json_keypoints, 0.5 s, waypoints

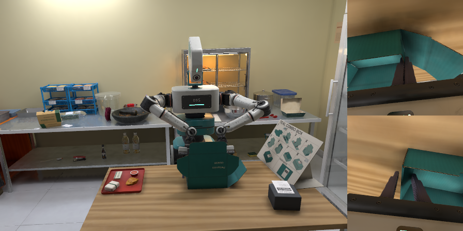R 512 -100 39, 43 -13 -89, 7 99 -11, 38. L 523 114 44, 58 -1 -82, 2 100 0, 1. Base. Camera 1769 -197 768, -96 2 -27, 3 100 -3
{"right": {"points": [461.0, -84.3, 146.0, 510.4, -128.9, 42.0, 514.4, -71.4, 35.4]}, "left": {"points": [453.5, 115.6, 141.8, 523.1, 124.6, 43.9, 522.6, 103.4, 43.9]}, "base": [0.0, 0.0, 0.000]}

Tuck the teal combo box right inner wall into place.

{"right": {"points": [432.7, -100.8, 115.1, 513.8, -114.9, 27.0, 514.4, -90.2, 27.1]}, "left": {"points": [454.4, 117.0, 137.2, 523.4, 125.4, 38.9, 523.0, 105.4, 38.9]}, "base": [0.2, 0.0, 0.000]}
